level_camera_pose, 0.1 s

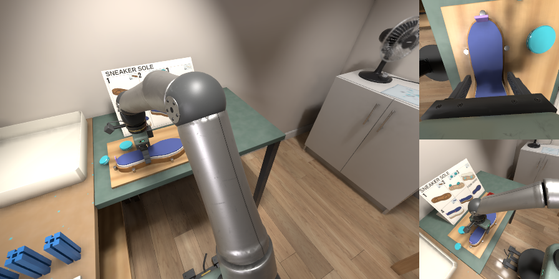R -253 522 513, 0 100 0, -44 0 90, 80. Camera 572, 0 66 75, 100 0 0
R437630378500600500456500590080

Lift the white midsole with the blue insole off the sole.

R437630378500600500456500590040
